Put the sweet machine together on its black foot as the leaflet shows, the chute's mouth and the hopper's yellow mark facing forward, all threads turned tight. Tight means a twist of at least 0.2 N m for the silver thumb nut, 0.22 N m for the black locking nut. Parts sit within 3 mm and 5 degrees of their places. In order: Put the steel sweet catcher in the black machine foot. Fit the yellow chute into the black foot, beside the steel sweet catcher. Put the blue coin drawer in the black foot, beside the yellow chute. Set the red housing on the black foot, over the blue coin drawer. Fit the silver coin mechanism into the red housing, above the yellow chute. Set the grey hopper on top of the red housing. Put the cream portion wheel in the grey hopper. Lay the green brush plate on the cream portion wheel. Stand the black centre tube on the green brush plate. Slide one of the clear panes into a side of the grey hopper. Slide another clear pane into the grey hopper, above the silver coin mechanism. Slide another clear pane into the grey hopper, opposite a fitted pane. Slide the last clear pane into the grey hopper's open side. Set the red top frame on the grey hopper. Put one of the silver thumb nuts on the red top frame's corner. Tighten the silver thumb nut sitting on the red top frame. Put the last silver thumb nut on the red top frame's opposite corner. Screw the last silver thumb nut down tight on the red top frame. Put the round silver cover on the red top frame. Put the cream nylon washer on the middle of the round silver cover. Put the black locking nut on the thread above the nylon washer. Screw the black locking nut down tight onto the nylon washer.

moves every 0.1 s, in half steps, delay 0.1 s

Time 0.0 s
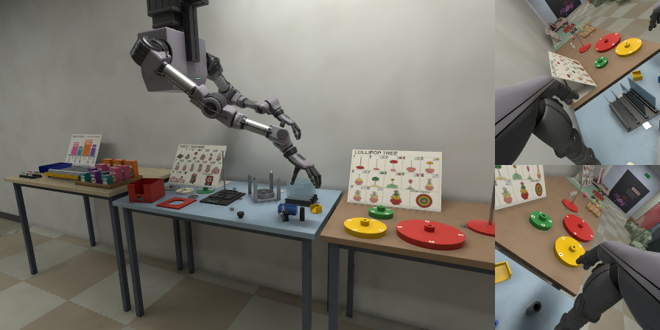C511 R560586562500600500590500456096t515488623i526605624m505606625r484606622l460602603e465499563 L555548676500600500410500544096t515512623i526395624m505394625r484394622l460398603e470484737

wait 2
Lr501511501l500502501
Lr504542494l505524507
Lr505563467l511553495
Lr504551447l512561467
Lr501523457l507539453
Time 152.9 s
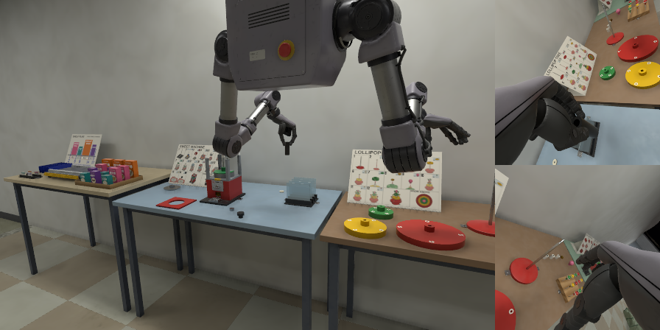C511 R672543509534592481594469517096t515488623i526605624m505606625r484606622l460602603e603536442 L541540596499600500405500467013t516469624i521441625m505441625r488458556l472460551e474533536

L423472595500450500500
L417492596500448498500
L412500597500448498500
L409502593500452500500
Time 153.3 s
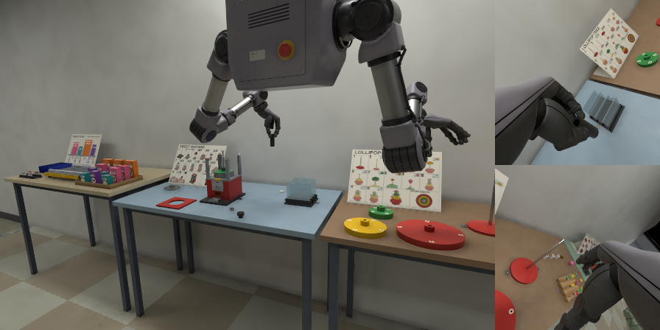C511 R671543509533592481594470517096t515488623i526605624m505606625r484606622l460602603e603536442 L522537618500600499427499432013t516469624i521441625m505441625r488457555l472460551e450517549

L405502592502452500500
L401502590502452500500t500481494i499509497
L402504586502454500500
L400506585502454500500
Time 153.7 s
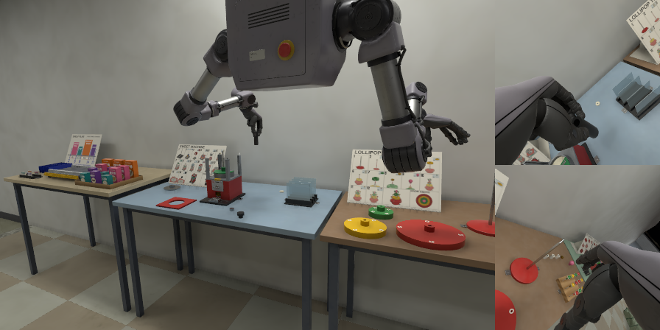C511 R672543509533592481594470517096t515488623i526605624m505606625r484606622l460602603e603536442 L504537635500600499450499413013t515469624i522441625m505441625r488457555l472460551e436501555

L398510581502456500500
L397516579502458500500
L395520577500460502500
L397520573500462502500
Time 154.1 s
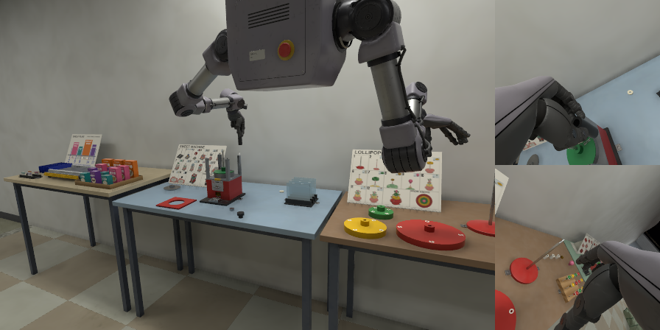C511 R672543509534592481594470517096t515488623i526605624m505606625r484606622l460602603e603536442 L479539655500600499483499401013t515469624i522441625m505441625r488457555l472460551e434495558

L402520572502462502500
L415520559502468502500
L435518546500476502500
L458512529500484502500
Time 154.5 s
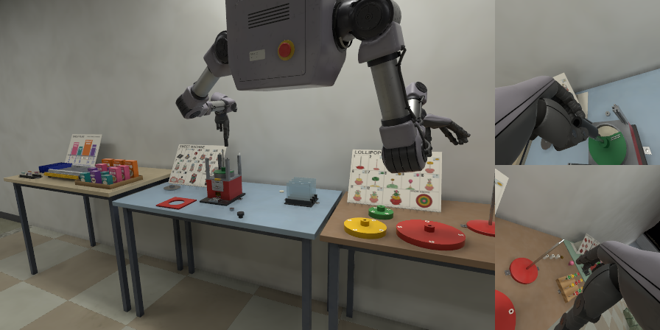C511 R672543509534592481594469517096t515488623i526605624m505606625r484606622l460602603e603536442 L464542666501600499503499400013t515469624i522441625m505441625r488457555l472460551e441498562

L482510512
hold
hold
L500502500
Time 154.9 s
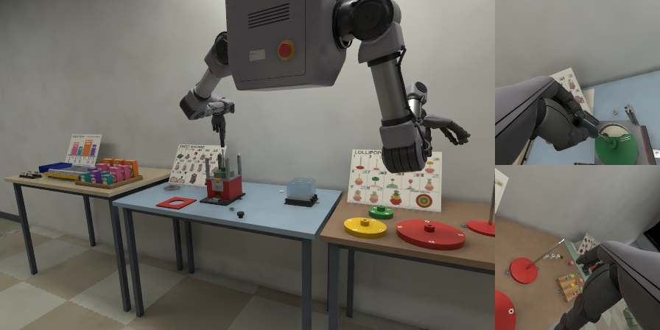C511 R672543509534592481594470517096t515488623i526605624m505606625r484606622l460602603e603536442 L462543667500600499506499400013t515469624i522441625m505441625r488457555l472460551e443499563

hold
hold
Lt502481493
hold
hold
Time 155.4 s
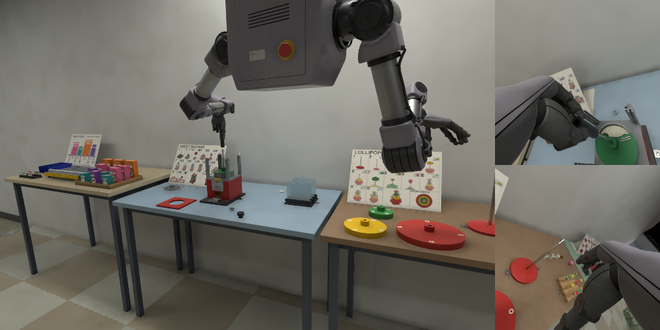C511 R672543509534592481594470517096t515488623i526605624m505606625r484606622l460602603e603536442 L461543667500600499506499400013t515469624i522441625m505441625r488457555l472460551e443499563

hold
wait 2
L500500502
hold
hold
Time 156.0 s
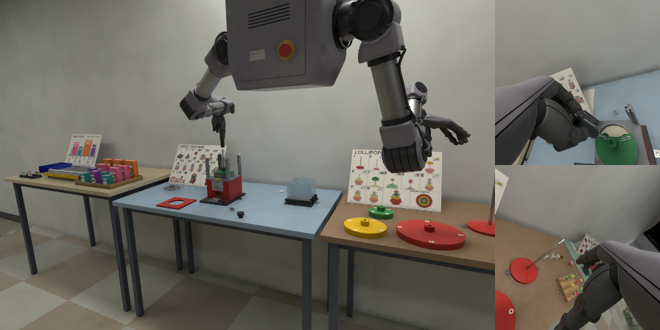C511 R672543509534592481594470517096t515488623i526605624m505606625r484606622l460602603e603536442 L461543668500600499506499400013t515469624i522441625m505441625r488457555l472460551e443499563

hold
L500502500502500500500
L500506500504500501500
L500510498504500501500
L500512498504500501500
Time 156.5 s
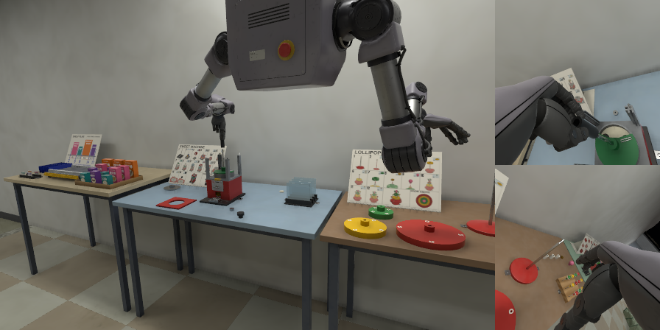C511 R672543509534592481594470517096t515488623i526605624m505606625r484606622l460602603e603536442 L462544668500600501506501400013t515469624i522441625m505441625r488457555l472460551e443500563

L500512498504500501500
L500510500
L500510500
L500510500
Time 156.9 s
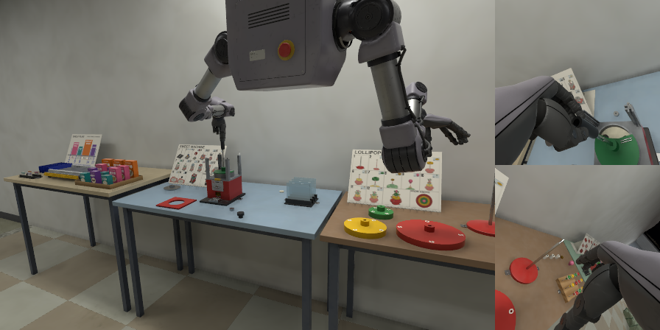C511 R672543509534592481594470517096t515488623i526605624m505606625r484606622l460602603e603536442 L462547667500600503506503400013t515469624i522441625m505441625r488457555l472460551e443501562

L500512500
L500512500t501481494m500511495
L500512500
L500510500
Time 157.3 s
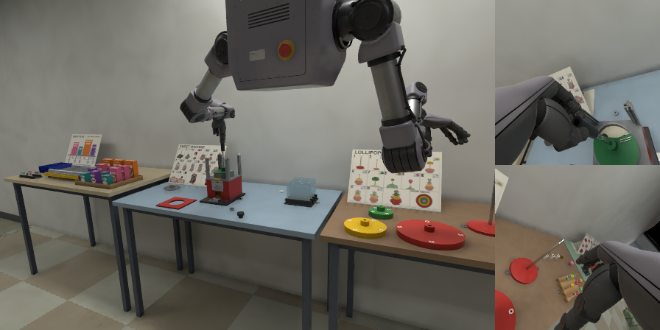C511 R672543509534592481594470517096t515488623i526605624m505606625r484606622l460602603e603536442 L461549667499600503506503400013t515469624i522441625m505441625r488457555l472460551e444502561

L500510500
L500510500
L500512500
L500512500
